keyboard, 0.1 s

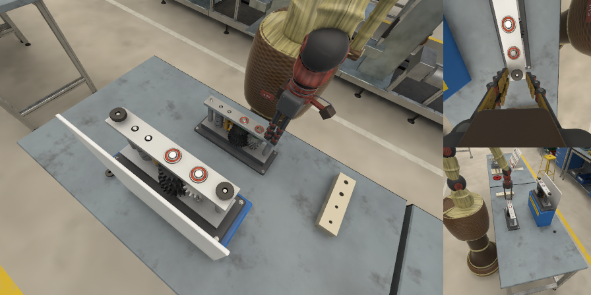R 211 489 355, -1 100 0, 68 0 73, 42. Base. Camera 675, 7 86 51, 100 -8 0

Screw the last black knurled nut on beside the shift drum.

> a15 r6 w3 q4 z4
